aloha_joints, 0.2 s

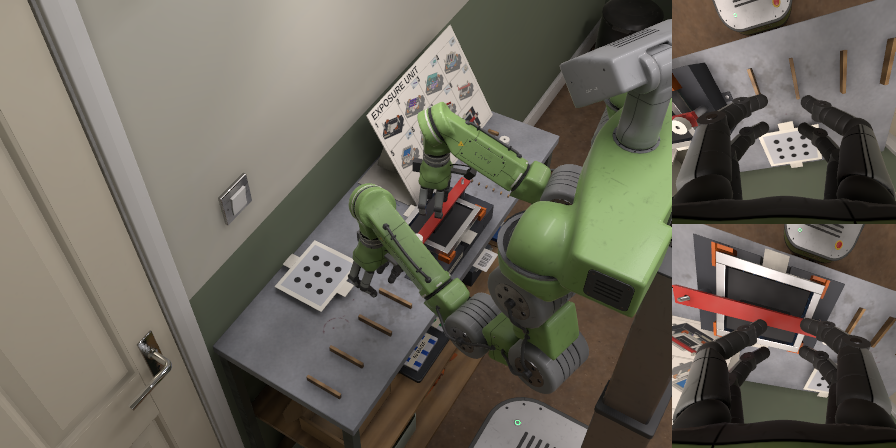R joints -7 -29 87 55 118 151 18, 454 -149 166, 0 1 -100, -29 96 1, 36, tips 18 -26 147, 18 26 147, -18 26 146, -18 -26 146. L joints -14 -18 68 68 105 165 14, 456 103 153, 0 -1 -100, 25 97 -1, 36, tips 19 26 146, 18 -26 146, -18 -26 147, -18 26 147. Torso joints 795. Base. Camera -134 942 1562, 41 -50 -76, -82 -56 -7
[-0.246, -0.315, 1.192, 1.191, 1.833, 2.880, 0.252, 0.29, 0.019, 0.026, 0.146, 0.018, -0.026, 0.146, -0.018, -0.026, 0.147, -0.018, 0.026, 0.147, -0.120, -0.499, 1.521, 0.968, 2.067, 2.631, 0.309, 0.28, 0.018, -0.026, 0.147, 0.018, 0.026, 0.147, -0.018, 0.026, 0.146, -0.018, -0.026, 0.146, 0.795, 0.000, 0.000, 0.000]

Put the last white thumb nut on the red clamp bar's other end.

[-0.324, -0.276, 1.195, 1.153, 1.820, 2.893, 0.634, 0.28, 0.019, 0.026, 0.146, 0.018, -0.026, 0.146, -0.018, -0.026, 0.147, -0.018, 0.026, 0.147, 0.023, -0.456, 1.502, 0.949, 2.040, 2.650, 0.184, 0.28, 0.018, -0.026, 0.147, 0.018, 0.026, 0.147, -0.018, 0.026, 0.146, -0.018, -0.026, 0.147, 0.791, 0.000, 0.000, 0.000]
